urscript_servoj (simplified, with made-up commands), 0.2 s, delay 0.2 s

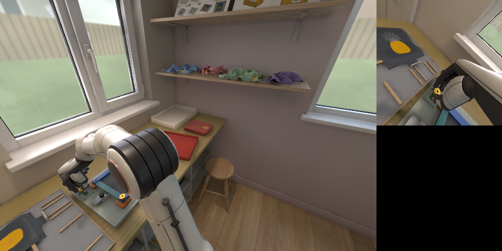R joints -7 18 99 20 38 -58, 686 159 861, -1 0 -100, 83 56 0, 16, tips 21 47 176, 34 84 178, 9 84 177, -15 61 80, -31 59 72. Torso joints 359. Base. Camera 8 95 1452, 64 -59 -49, -68 -73 0
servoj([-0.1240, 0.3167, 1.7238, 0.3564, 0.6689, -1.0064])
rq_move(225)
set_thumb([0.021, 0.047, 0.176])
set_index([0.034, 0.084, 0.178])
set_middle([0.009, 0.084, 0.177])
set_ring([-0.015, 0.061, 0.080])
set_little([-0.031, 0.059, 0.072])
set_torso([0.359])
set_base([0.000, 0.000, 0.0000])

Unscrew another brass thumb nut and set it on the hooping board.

servoj([-0.1387, 0.3262, 1.7658, 0.3659, 0.5763, -0.9368])
rq_move(253)
set_thumb([0.022, 0.057, 0.173])
set_index([0.032, 0.078, 0.176])
set_middle([0.008, 0.079, 0.175])
set_ring([-0.015, 0.061, 0.079])
set_little([-0.030, 0.058, 0.073])
